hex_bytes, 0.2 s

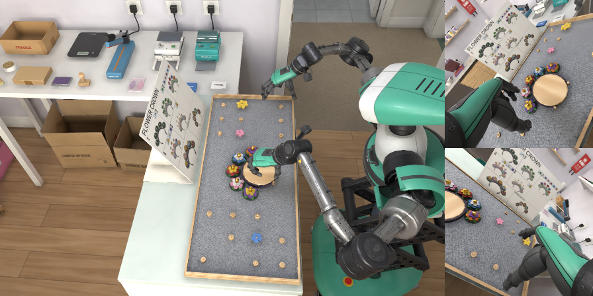R 175 1040 1141, 0 100 0, -100 0 8, 96, tips 15 -12 123, 24 106 124, 7 106 126, -10 40 66, -21 39 59. L 96 1040 781, 1 100 0, 84 0 -54, 61, tips 16 -8 125, 19 -94 127, 4 -74 122, -12 -58 114, -23 -46 97. Base. Camera 1190, -3 76 65, 100 5 0

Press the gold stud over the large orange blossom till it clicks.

8008008008008008000008008008008008008008008008008008008008008008008008008008008008000008018147F98008008008087EC7F580B7948057F66B37C5800800800
